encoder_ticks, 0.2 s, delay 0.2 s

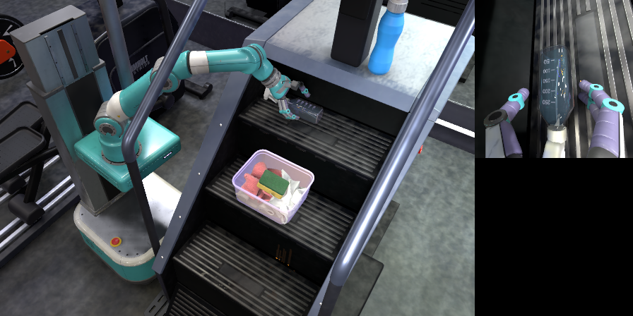R joints -35 40 41 -17 64 109, 576 359 380, 57 40 -72, 12 -91 -41, 72, tips 0 -44 122, 10 42 123, -10 43 123. Torso joints 329. Camera 1078 -529 1252, -43 51 -74, 76 65 0
1652,2508,2516,1851,2772,3284,72,0,-44,122,10,42,123,-10,43,123,329

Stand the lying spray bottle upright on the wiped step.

1652,2508,2518,1853,2770,3284,66,0,-40,122,10,37,123,-10,37,123,329
